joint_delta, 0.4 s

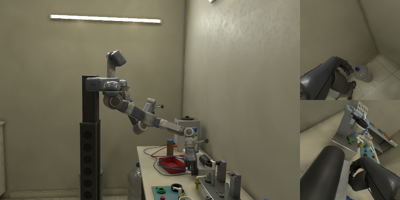R joints -28 62 83 50 -102 -65 85, 587 -322 47, 7 -1 -100, -8 -100 0, 7, tips 12 41 123, 24 62 126, 5 63 126, -10 43 56, -22 42 51. L joints -21 36 69 116 -55 -89 20, 320 475 176, 0 -1 -100, 4 -100 1, 24, tips 15 -27 125, 24 -66 125, 6 -66 125, -10 -40 66, -21 -39 59. Torso joints 595. Base. Camera 353 -1737 622, -3 99 -10, 100 3 2

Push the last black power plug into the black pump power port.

R473503529554509533462493t510542472i495472486m499472485r500500500l501500500 L501500501503502499497499t500500500i500500500m500500500r500499500l500500500 B500500501
